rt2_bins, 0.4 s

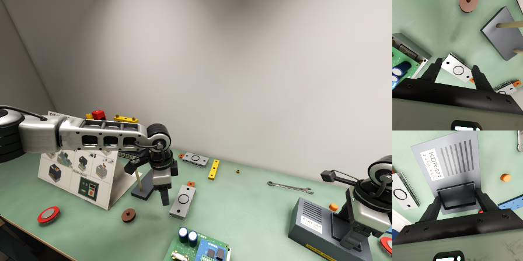R 428 -336 87, 0 0 -100, 91 -42 0, 79. L 440 180 100, 0 -1 -100, 94 35 0, 71. Base. Camera 129 18 524, 85 17 -50, 19 -98 0

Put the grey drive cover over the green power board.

0 121 147 169 128 128 131 93 128 128 128 128 128 128 91 128 128 128
